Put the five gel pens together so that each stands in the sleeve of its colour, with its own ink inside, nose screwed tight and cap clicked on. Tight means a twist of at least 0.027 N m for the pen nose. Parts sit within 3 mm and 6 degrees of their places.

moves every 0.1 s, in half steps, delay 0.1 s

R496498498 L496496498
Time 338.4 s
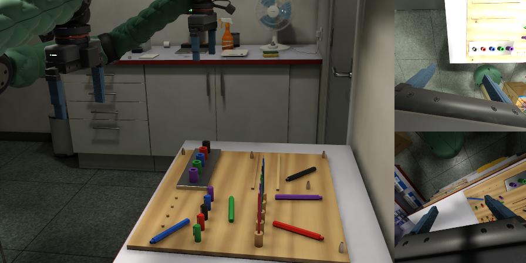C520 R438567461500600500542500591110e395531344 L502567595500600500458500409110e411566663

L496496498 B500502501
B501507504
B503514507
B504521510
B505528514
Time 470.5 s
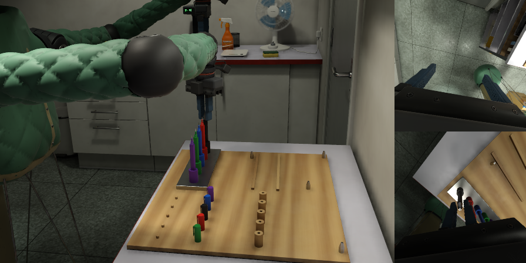C520 R501610574500600499587499452017e473544451 L504567703500600500482500402110e398566746

R498496498500388500500
R498496498500384500500e505516510
R498498498500386500500
R498498498500386500500
R498498498500386500500
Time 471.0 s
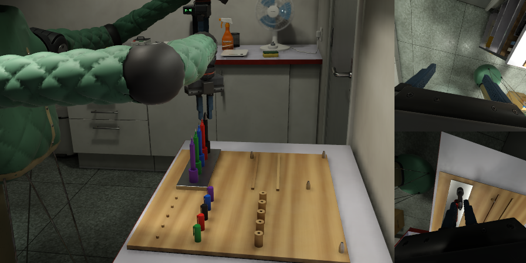C520 R501611574500600500587500548017e473547450 L504567703500600500482500402110e398566746

R498496498500386500500e503510506
R496496498500384500500
R496496500500384500500
R498496500500384500500
R498498498500384500500
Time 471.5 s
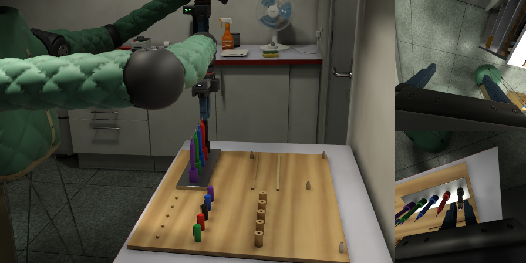C520 R501610574500600500506500600017e473549450 L504567703500600500482500402110e398567746

R498498496500384500500e503510508
R498498498500404500483
R498496498500446500500
hold
hold
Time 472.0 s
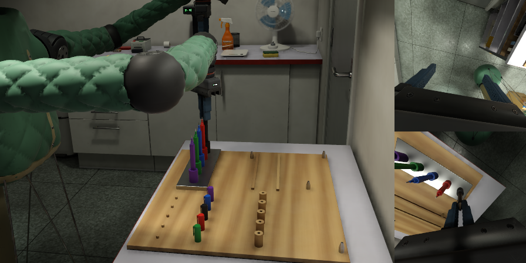C520 R501610574500600500444500583010e473550450 L504567703500600500482500402110e399567746

R498498498
hold
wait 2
R498496498500546500500
R498496498500590500500
R498496498500612500500
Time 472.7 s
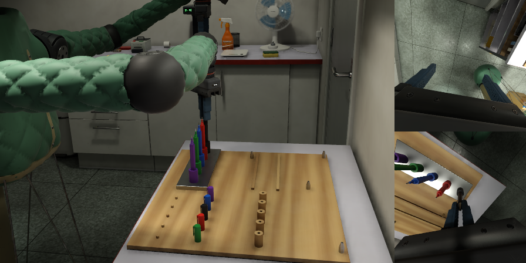C520 R501610574500600500462500592010e473550450 L504567703500600500482500402110e399567746

R498496498500616500500
R498496498500618500500e503492512
R498498498500616500500
R498498498500616500500
R496498498500612500500
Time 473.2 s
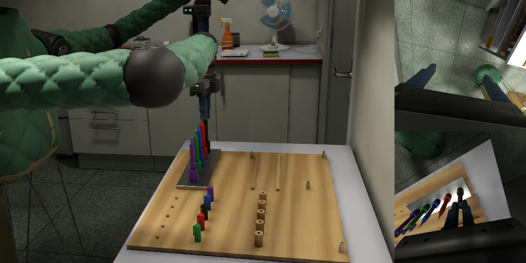C520 R501611574500600500559500581010e473548450 L504567703500600500482500402110e399567746

R498496498500616500500
R498496498500618500500e503490514
R498496498500614500500
R496496498500612500500
R496498498500614500500
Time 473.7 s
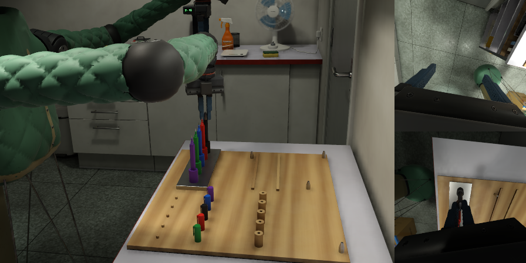C520 R501610574500600500600500493010e473545450 L504567703500600500482500402110e398567746

R498498498500616500500e501486512
R498498498500616500500
R498496498500614500500
R498496498500614500500
R498498498500616500500
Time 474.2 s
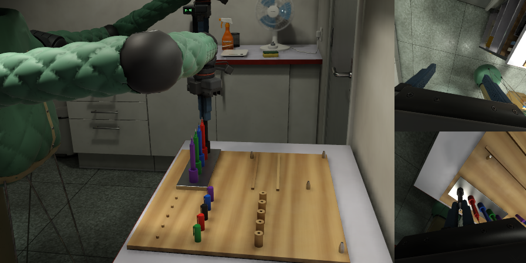C520 R501611574500600500546500411010e472540451 L504567703500600500482500402110e399567746

R496498498500616500500
R496498498500614500500
R498496498500616500500
R498496498500614500500e501480514
R498496498500608500500
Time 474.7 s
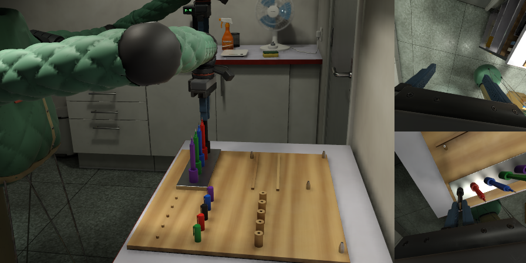C520 R501611574500600500449500414010e472536451 L504567703500600500482500402110e399567746

R498496498500598500500
R498496498500580502500
R498496498500560502500
R498496498500536500500
hold
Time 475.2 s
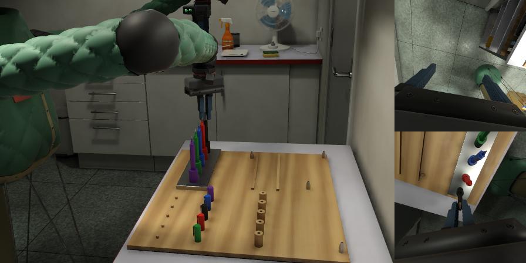C520 R501611574499600500405500469010e471532452 L504567703500600500482500402110e399567746

hold
hold
R498496498500486500500
R498496498500476500513
R498496498500480500500
